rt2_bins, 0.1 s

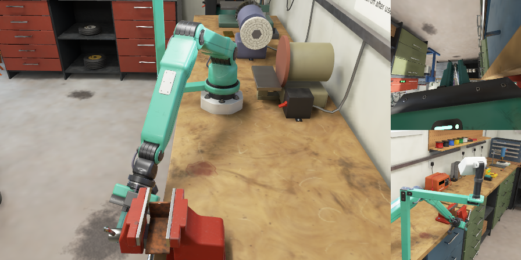R 574 -433 -15, 59 -45 -67, 45 87 -18, 12. Camera 1157 -397 647, -82 20 -53, 24 97 0

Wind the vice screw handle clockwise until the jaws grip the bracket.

0 123 129 141 131 133 129 255
